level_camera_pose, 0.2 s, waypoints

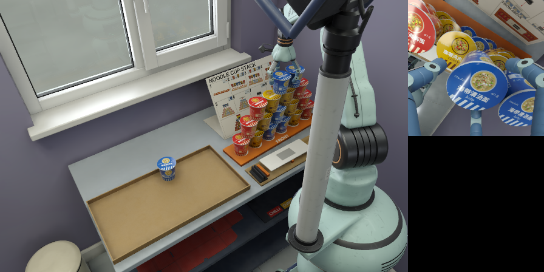R 293 699 1189, 1 100 -1, 82 0 58, 91, tips 0 -53 146, 46 27 146, -46 27 147. Base. Camera 1014, -3 65 76, 100 4 0
R573675547501600499582500558091t500500500i500500500m500500500 B500500500

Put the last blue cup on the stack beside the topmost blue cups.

R572668547501600499582500558092t500499500m499500500
